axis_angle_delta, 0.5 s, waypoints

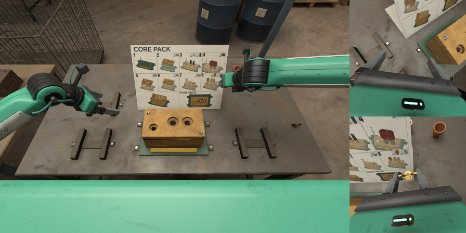R 609 -220 183, 61 8 -79, 12 -99 0, 45. L 506 263 174, 41 -40 -82, -70 -72 0, 110. Base. Head 0 57. Camera 125 0 671, 54 0 -84, 0 -100 0

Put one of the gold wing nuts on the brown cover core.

right position: -8.0 17.6 0.0; rotation: 0.00 0.00 1.00 14.0; gripper: 3.5
left position: 0.0 0.1 0.0
base: 0.0 0.0 0.0
head: 0.0 -0.1
